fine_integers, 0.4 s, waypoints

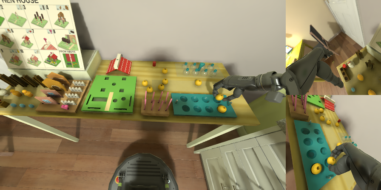R 441 -355 847, 0 0 -100, 77 64 0, 26, tips 15 27 124, 24 68 125, 7 68 125, -10 41 61, -21 40 56. L 417 722 958, 0 0 -100, -8 -100 0, 96, tips 15 12 123, 21 -106 124, 4 -106 125, -13 -107 122, -28 -104 102. Base. Camera 159 3 1244, 58 2 -82, 2 -100 0
44123,-35540,84733,-13308,-28455,42,2587,1490,2688,12427,2360,6779,12499,652,6772,12509,-1024,4053,6141,-2133,4011,5558,41685,72209,95769,-31384,1300,-59,9600,1509,1198,12309,2108,-10568,12423,399,-10622,12529,-1253,-10687,12156,-2814,-10439,10221,0,0,0

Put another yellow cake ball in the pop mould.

44110,-35678,83870,-13305,-28450,44,1087,1492,2989,12368,2372,6615,12535,637,6630,12514,-1044,4072,6118,-2077,3932,5619,41705,72205,95759,-31383,1299,-55,9600,1509,1198,12309,2108,-10567,12423,399,-10622,12529,-1253,-10687,12156,-2814,-10439,10221,12,22,-2
